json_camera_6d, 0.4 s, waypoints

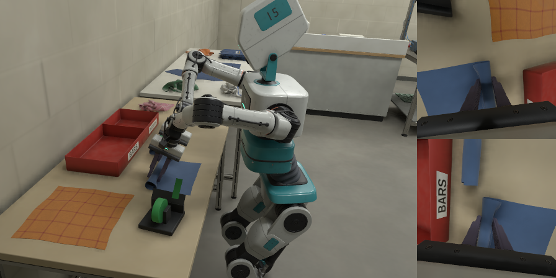R -194 92 1547, -39 81 43, 91 42 3, 31. L -216 149 1421, -40 81 43, -90 -43 -3, 31. Base. Camera 770, 5 -91 -42
{"right": {"position": [-0.194, 0.092, 1.547], "rotation": [0.153, -0.402, 0.903, 0.906, 0.422, 0.034], "gripper": 0.031}, "left": {"position": [-0.216, 0.149, 1.421], "rotation": [-0.156, 0.402, -0.902, -0.904, -0.426, -0.033], "gripper": 0.031}, "base": [0.000, 0.000, 0.000]}

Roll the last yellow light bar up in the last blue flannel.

{"right": {"position": [-0.198, 0.091, 1.547], "rotation": [0.152, -0.409, 0.900, 0.780, 0.608, 0.145], "gripper": 0.028}, "left": {"position": [-0.220, 0.148, 1.421], "rotation": [-0.157, 0.404, -0.901, -0.781, -0.609, -0.138], "gripper": 0.028}, "base": [0.000, 0.000, 0.000]}
